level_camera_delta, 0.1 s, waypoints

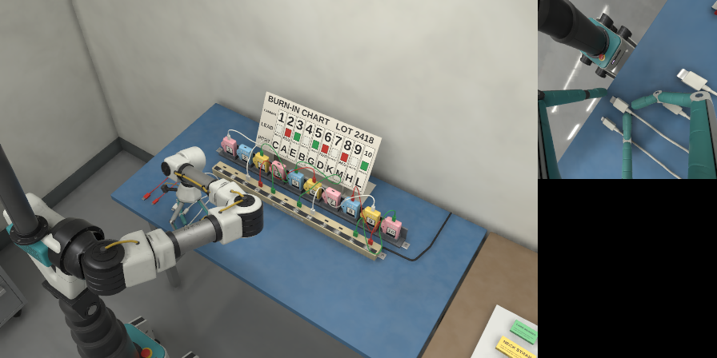R -355 1536 1105, -17 94 -30, 47 34 81, 37, tips 0 -46 183, 13 7 167, -13 7 167. Base. Camera 2300, -3 75 66, 100 4 0

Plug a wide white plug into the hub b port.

R500503500500502500504t500493503i501501500m500500500 B500500500
